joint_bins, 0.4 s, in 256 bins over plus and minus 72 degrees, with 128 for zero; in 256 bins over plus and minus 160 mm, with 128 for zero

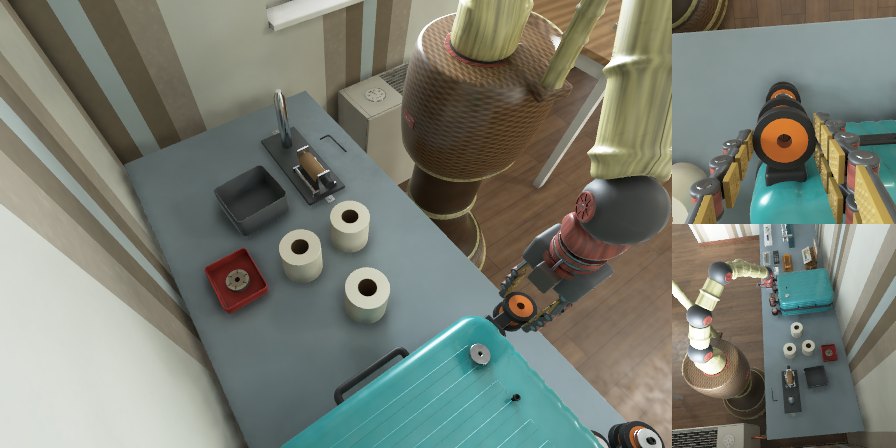R joints -67 33 23 81 0 43 55, 279 601 213, 0 0 -100, -22 98 0, 52. Torso joints 321. Base. Camera 652 736 828, -17 -54 -83, -95 32 -2

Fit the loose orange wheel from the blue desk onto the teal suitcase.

128 128 128 128 128 128 128 83 128 128 128 128
